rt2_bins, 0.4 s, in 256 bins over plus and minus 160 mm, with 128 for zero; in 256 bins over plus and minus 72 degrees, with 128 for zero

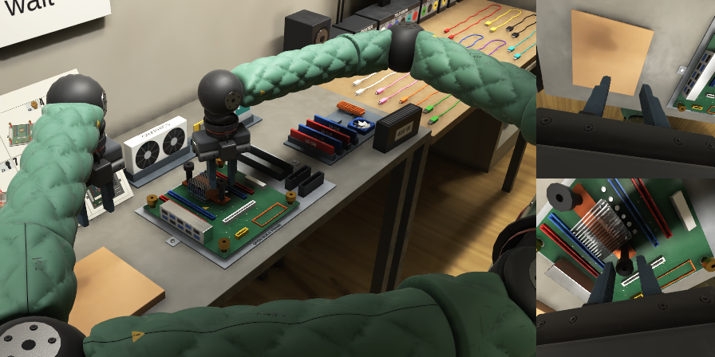R 740 26 78, 0 0 -100, -48 -88 0, 31. L 758 337 174, 0 0 -100, -6 -100 0, 42. Camera 50 830 823, 48 -67 -57, -80 -60 3

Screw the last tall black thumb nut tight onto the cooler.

0 128 128 128 128 128 210 182 128 128 128 128 128 128 157
